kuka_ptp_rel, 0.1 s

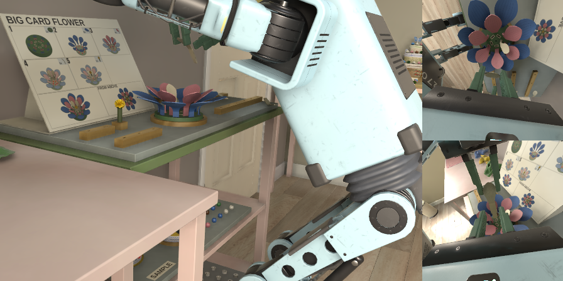R joints 112 51 -68 142 75 -45 26, 382 -21 1028, 26 85 -46, 95 -30 -1, 28. L joints 138 30 -80 110 -63 89 155, 406 51 1039, -9 -24 -97, 94 -34 0, 33. Torso joints 343. Base. Camera -244 1119 1085, 44 -86 -25, -88 -47 5

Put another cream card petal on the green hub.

R: PTP_REL {A1 -0.03, A2 0.09, A3 0.06, A4 0.12, A5 0.01, A6 0.00, A7 0.05}
L: GRIP(30.2)
